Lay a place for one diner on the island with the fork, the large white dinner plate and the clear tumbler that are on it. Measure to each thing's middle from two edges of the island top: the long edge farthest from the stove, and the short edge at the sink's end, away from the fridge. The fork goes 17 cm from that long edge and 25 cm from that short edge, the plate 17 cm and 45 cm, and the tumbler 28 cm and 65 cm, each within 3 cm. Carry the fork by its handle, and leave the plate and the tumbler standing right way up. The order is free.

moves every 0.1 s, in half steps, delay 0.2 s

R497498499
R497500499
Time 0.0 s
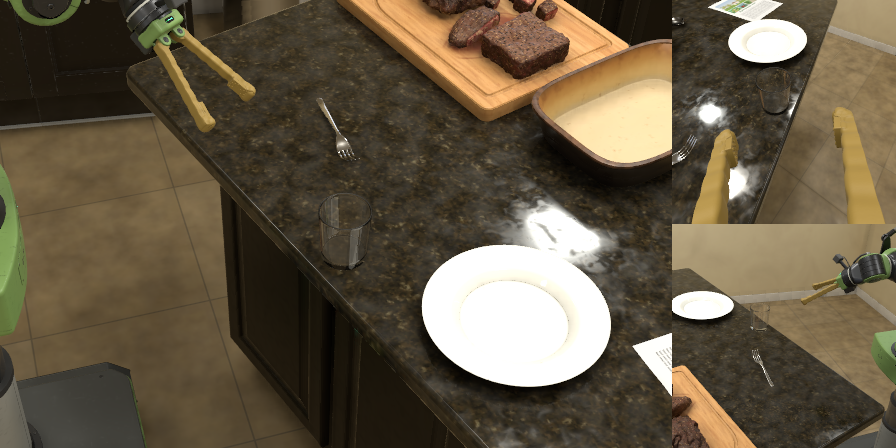C544 R469753573565560453453484413096e308647560

R497514499e551500519
R498530501e549518520
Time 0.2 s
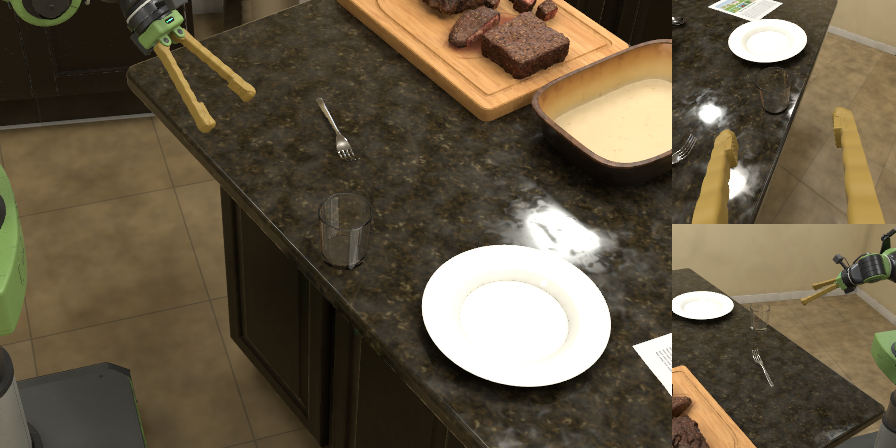C544 R469753573565560453453484413096e308647560

R496544499e551528519
R496548499e556524522
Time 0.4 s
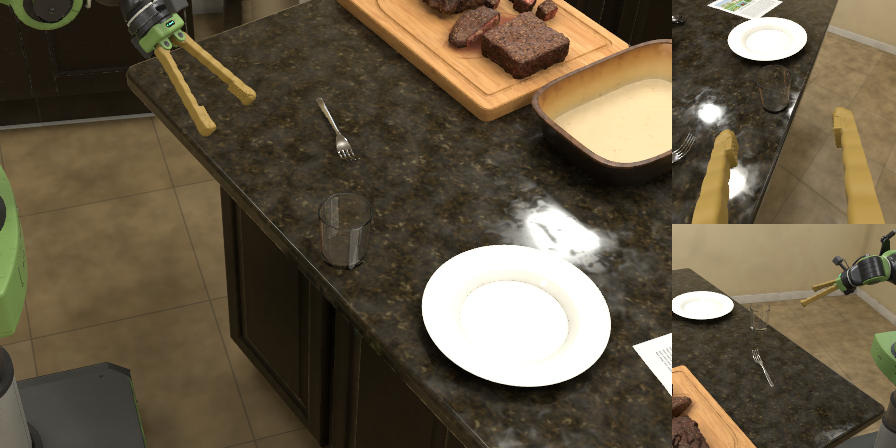C544 R469756573565560453453484413096e309648560

R497546499e556522522
R497540499e551524521
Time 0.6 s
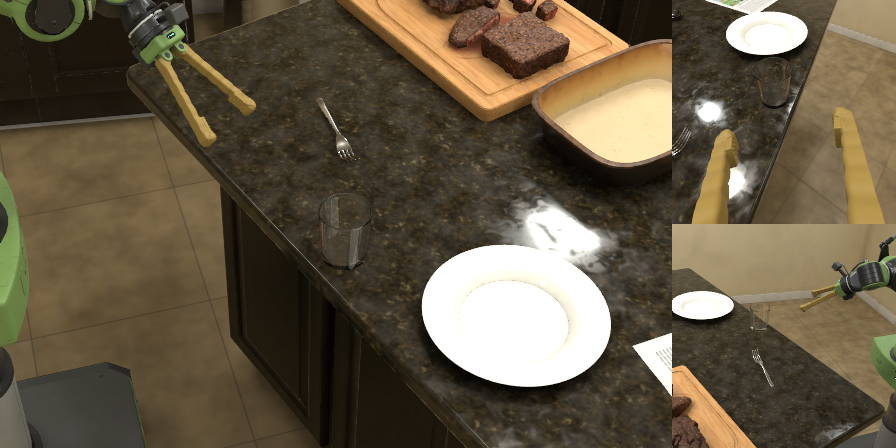C544 R469761573565560453453484413096e309653560

R497536499e546526518
R497538499e546528518
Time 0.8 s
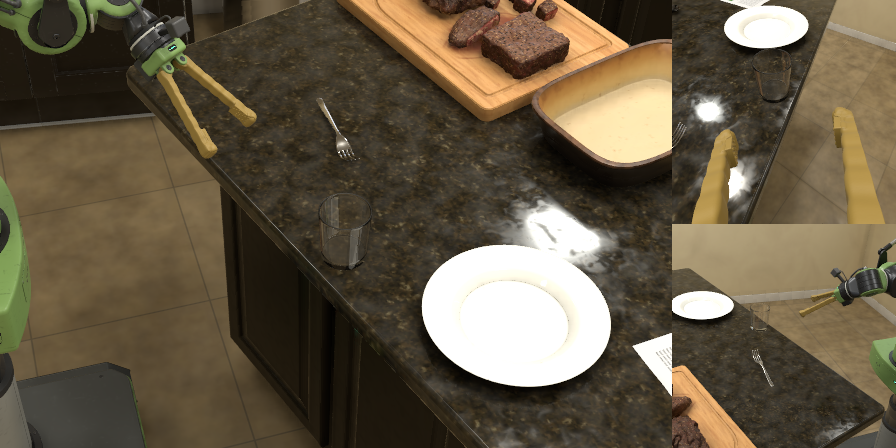C544 R469766573565560453453484413096e310657561

R498536501e544528517
R496526499e536530513
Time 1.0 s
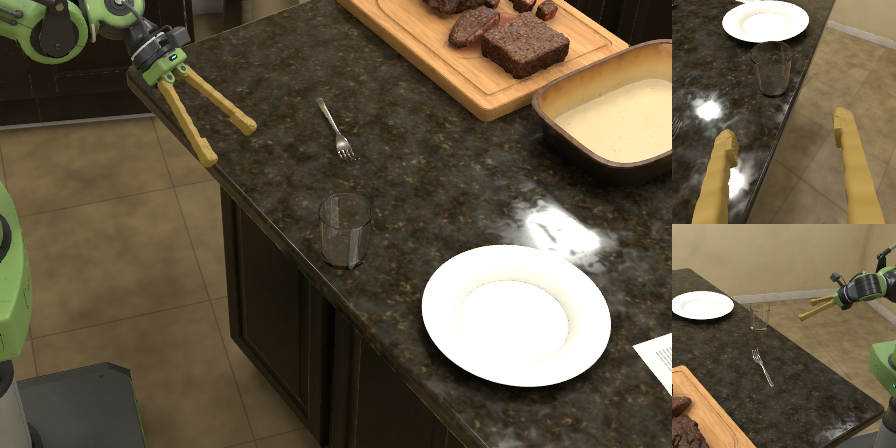C544 R469770573565560453453484413096e310661561

R496512499e536516513
hold
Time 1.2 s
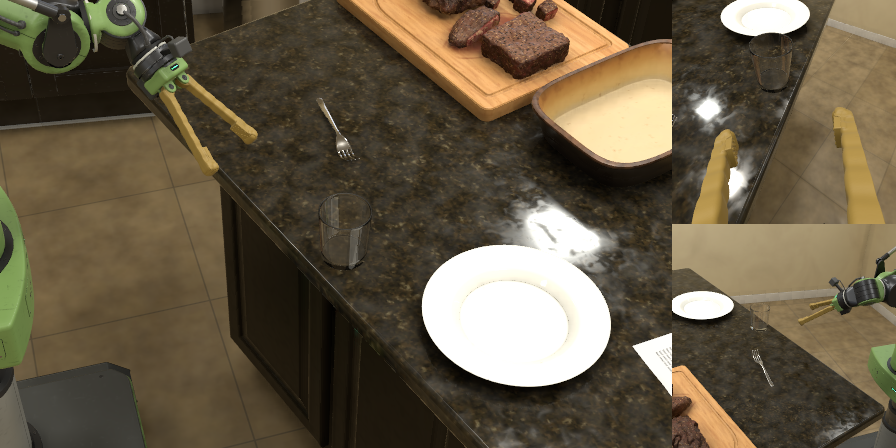C544 R469774573565560453453484413096e310666561

hold
hold
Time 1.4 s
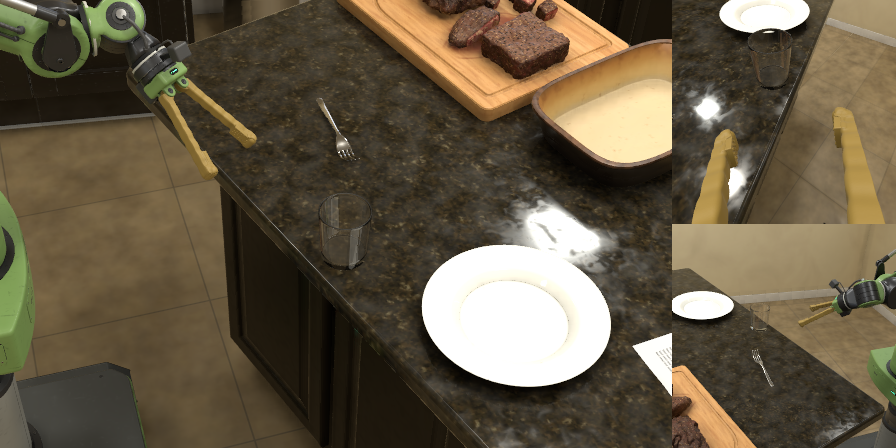C544 R469775573565560453453484413096e309670560

hold
R509500520503504501460
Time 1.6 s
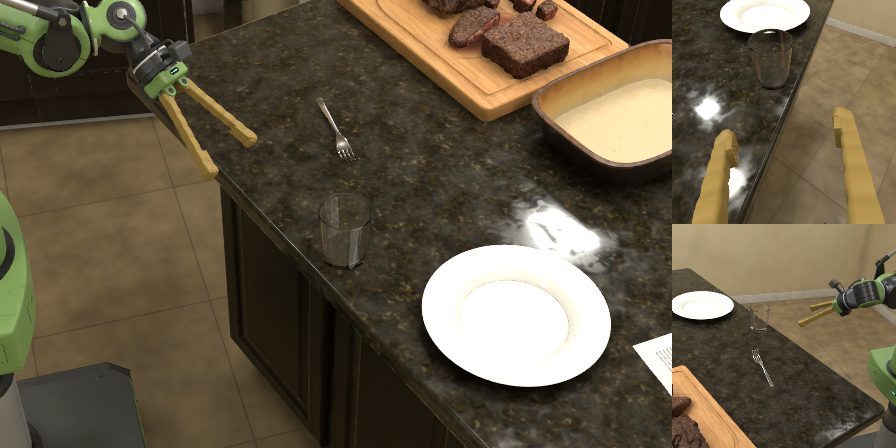C544 R469775573565560453453484413096e309670560

R520504542506510500460
R537512566509516501460
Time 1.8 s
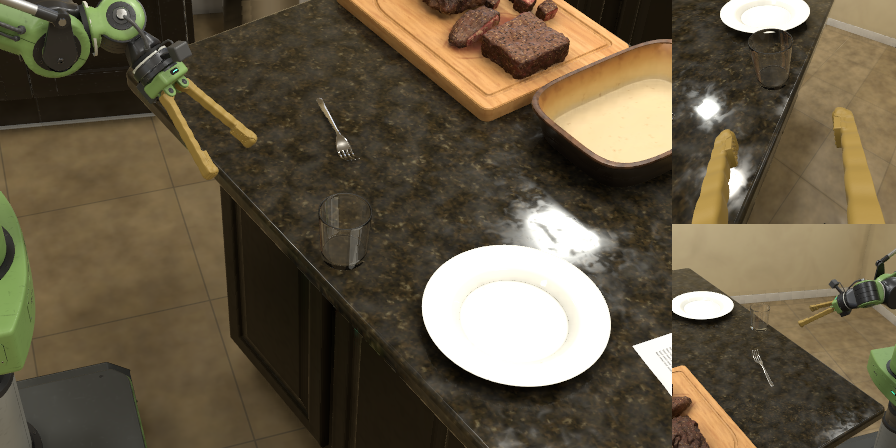C544 R469775573565560453452484413096e309670560

R543516578509520501500
R545516586509522501460
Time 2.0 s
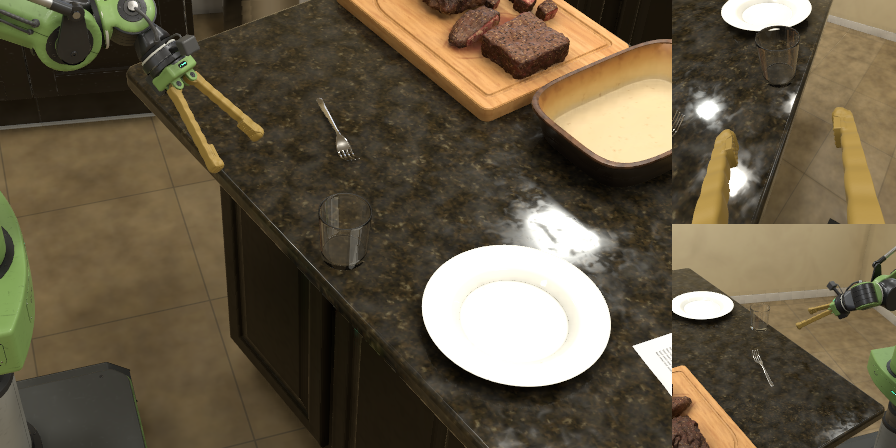C544 R472776579563561452449486415093e315668561

R545518586509524501460
R544518582508528499463
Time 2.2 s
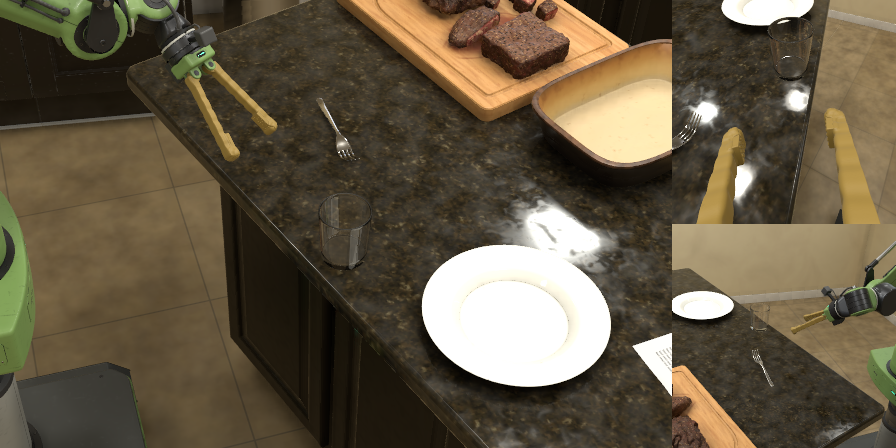C544 R477778588559563449442488419077e328665565

R545516584506530500500
R547516585506530498500
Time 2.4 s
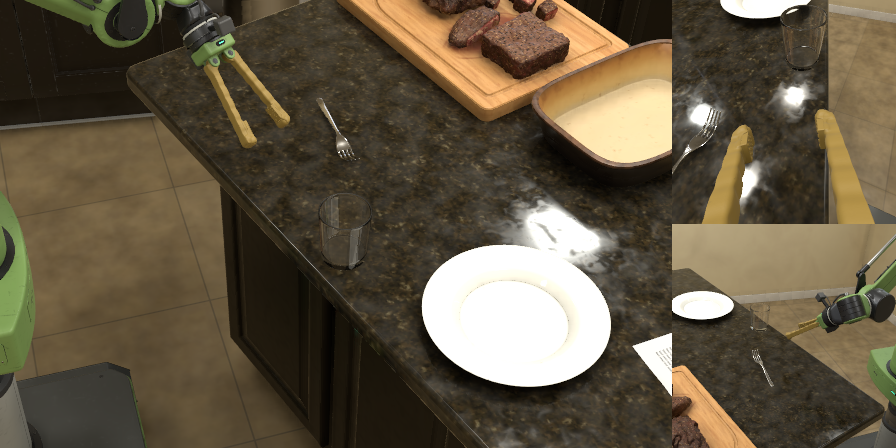C544 R482780597554564445435491425059e341663571

R547516585505532496500
R548516587503534495500
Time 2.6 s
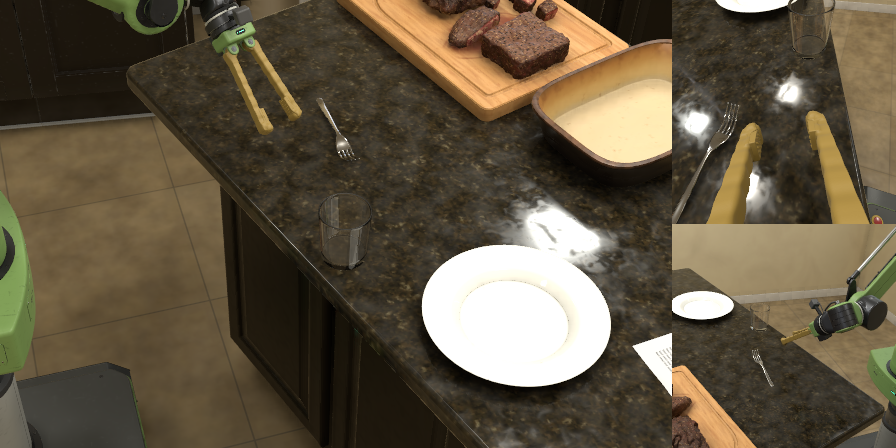C544 R487782606548565441427492432041e353663579

R547516585500534494500
R544516580500534494500
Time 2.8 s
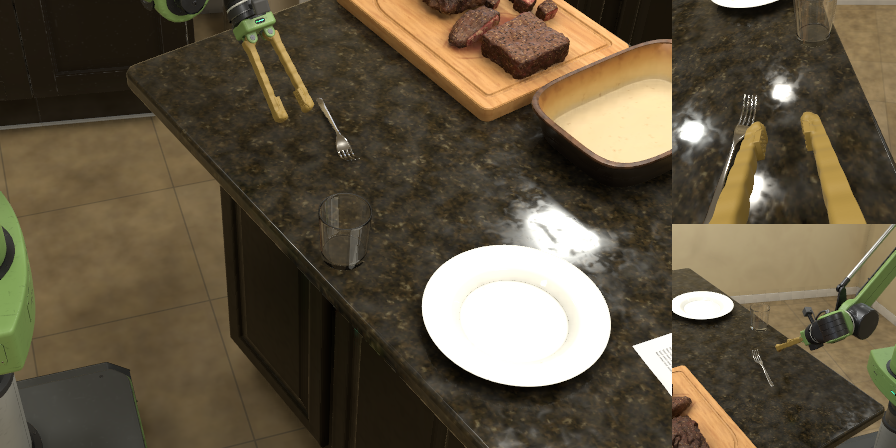C544 R493784615542565436419495442036e365665588

R538514572500530494500
R529510556498524494500
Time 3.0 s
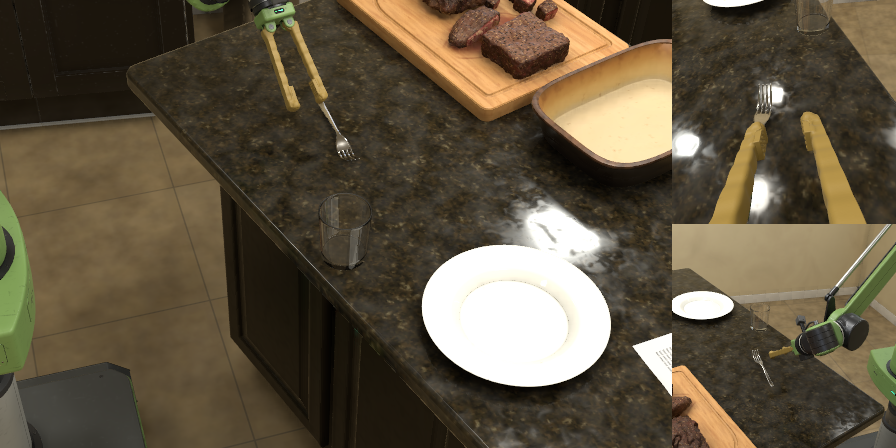C544 R498786624535563431412497453036e376668597

R520506540498518494500
R512502523
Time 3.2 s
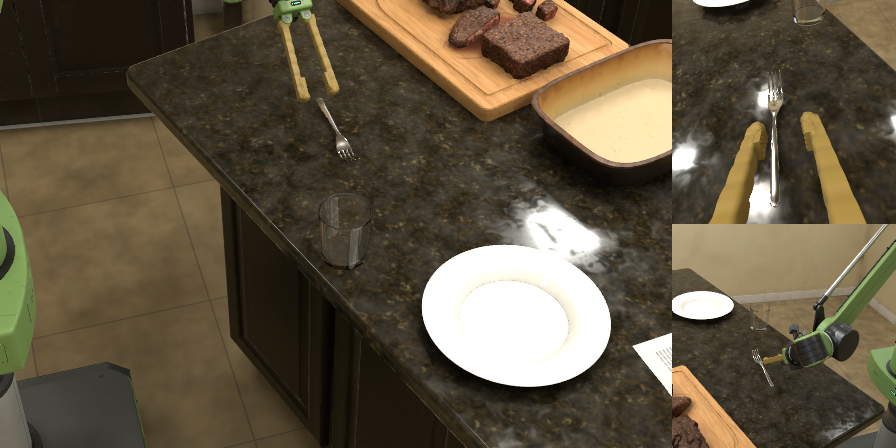C544 R502787631529562427407499462036e385673605

hold
R498496501502500499500
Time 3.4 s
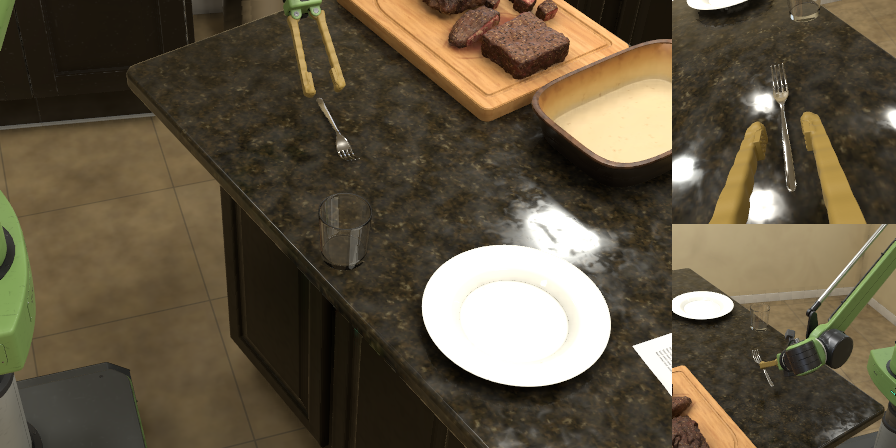C544 R504788635525561425405500468036e390676610

hold
R497498499500500500500
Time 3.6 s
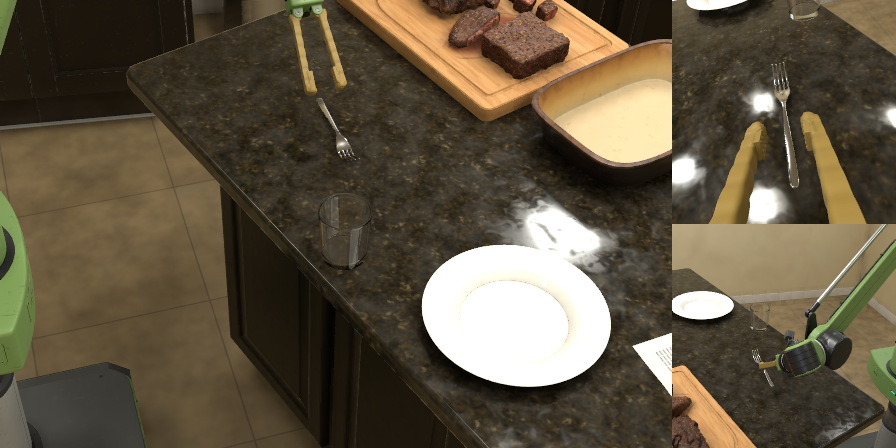C544 R504788635525561425405500468036e391677611

R502508487
R506522475500502500500
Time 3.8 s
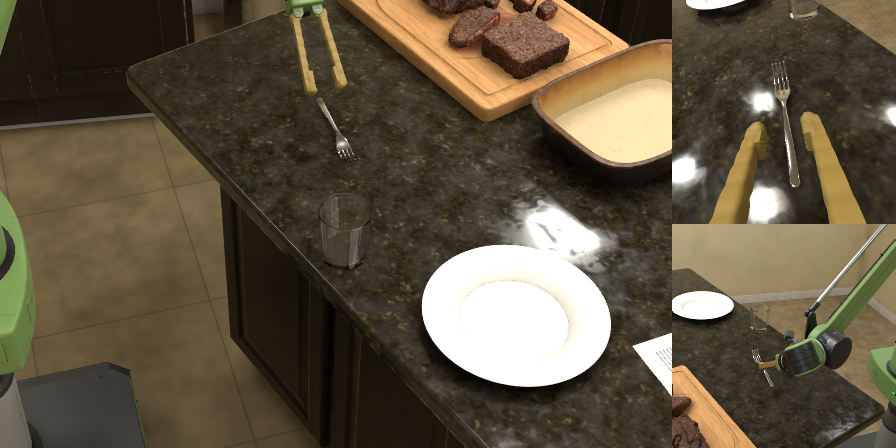C544 R504788636525562425405500468036e391677610

R510532467
R510534467500502500500
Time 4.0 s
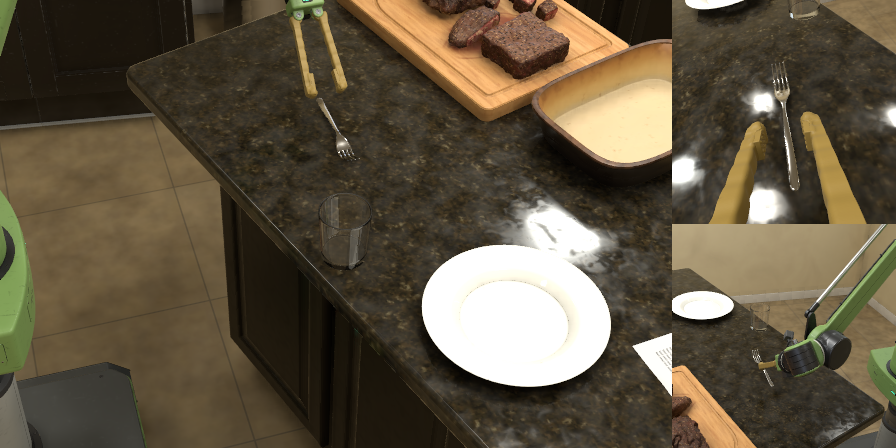C544 R505790634525561425405500468036e392677610

R506532475
R503528484500502500488
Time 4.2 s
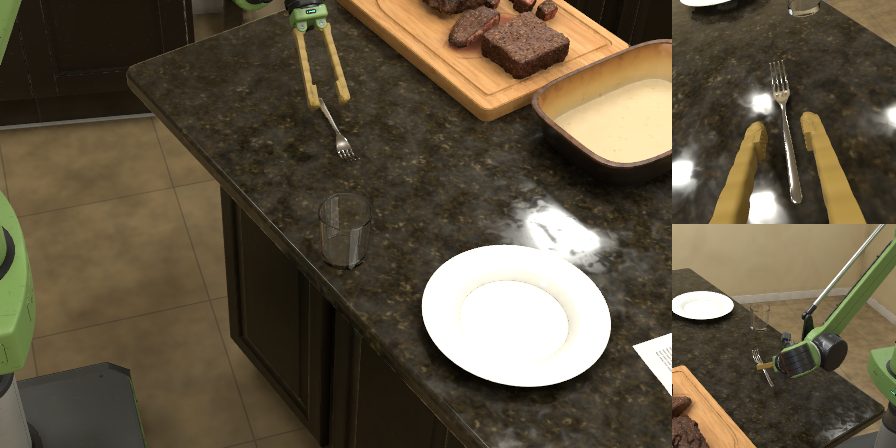C544 R506793630525561425405500469036e393678610

R499518492
R501510496
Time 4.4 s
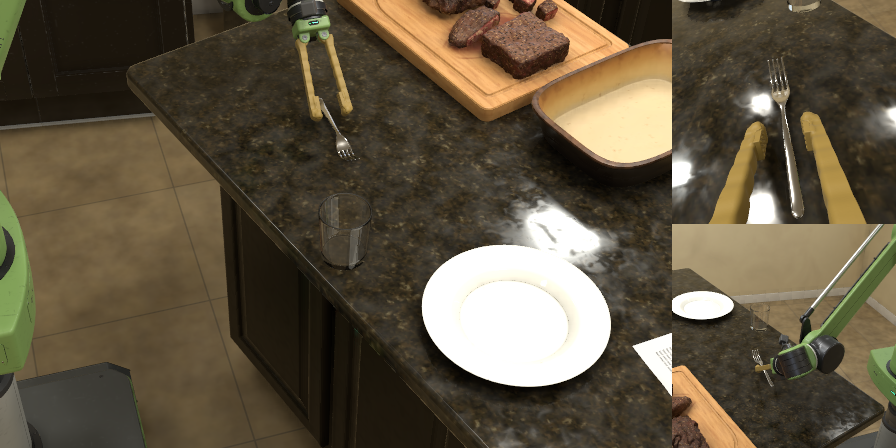C544 R507797628524561425405500469036e395679611

hold
hold
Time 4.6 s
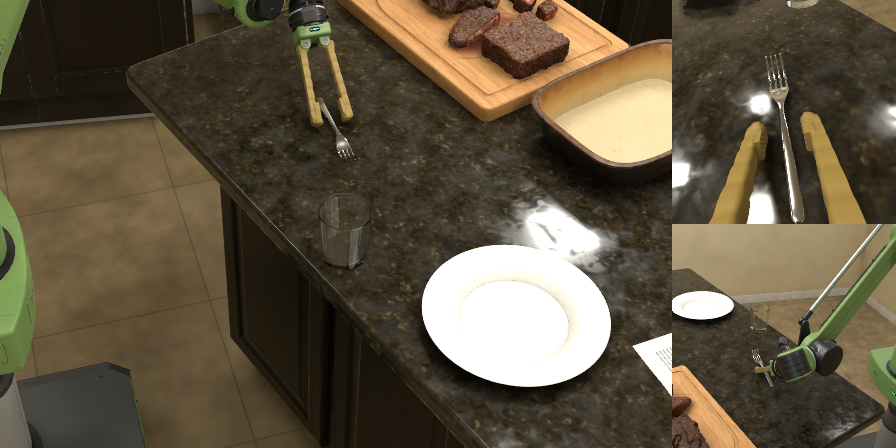C544 R507799627524561425405500470034e397679611

R496498499500500500475
hold
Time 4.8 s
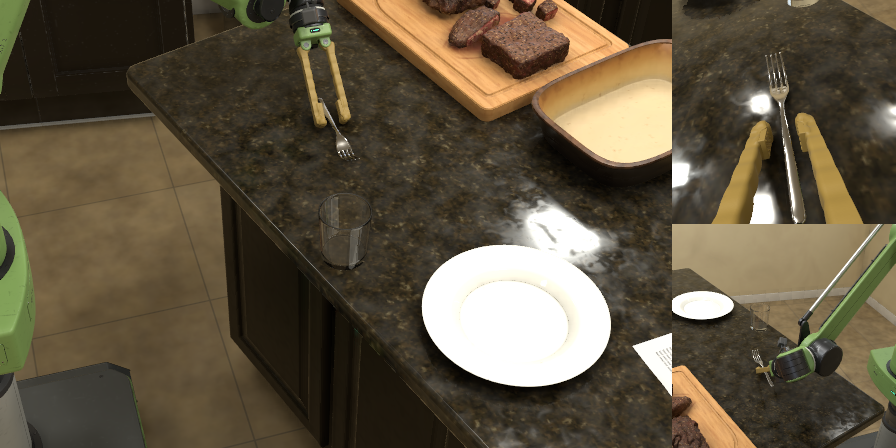C544 R507799627524561425405500470024e397680611

hold
hold
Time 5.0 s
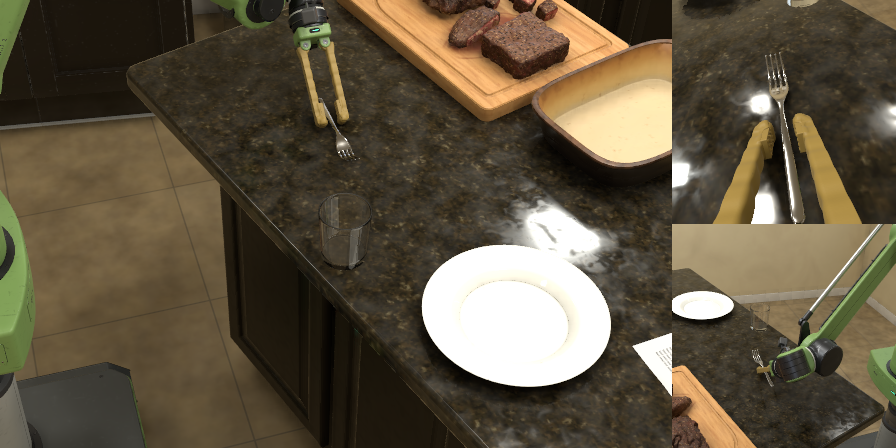C544 R507799627524561425405500470016e397680611

hold
hold
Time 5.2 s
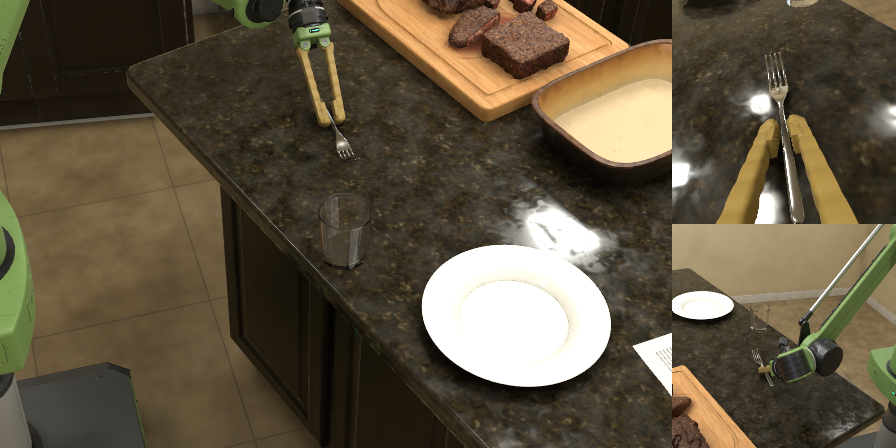C544 R507799627524561425405500470007e397680611

hold
hold
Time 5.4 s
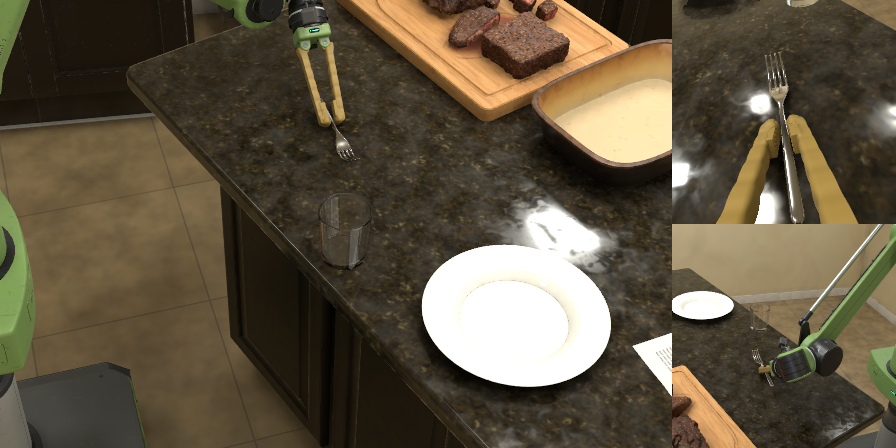C544 R507799627524561425405500470007e397679611

hold
hold
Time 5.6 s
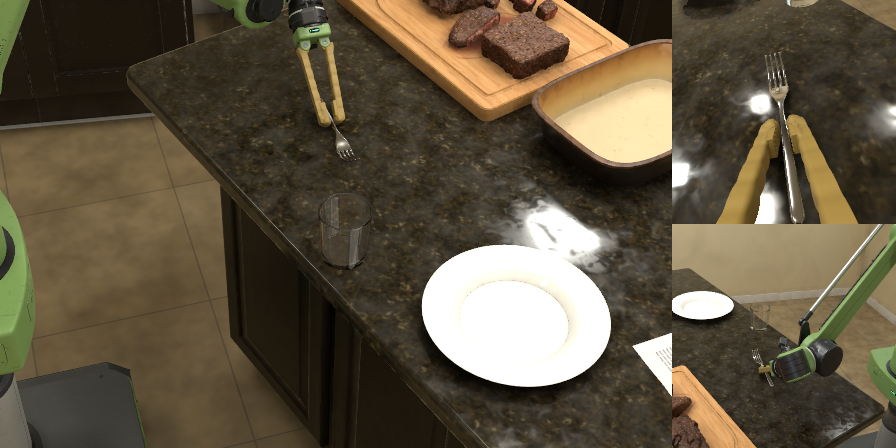C544 R507799627524561425405500470006e397680611

R497496499
hold
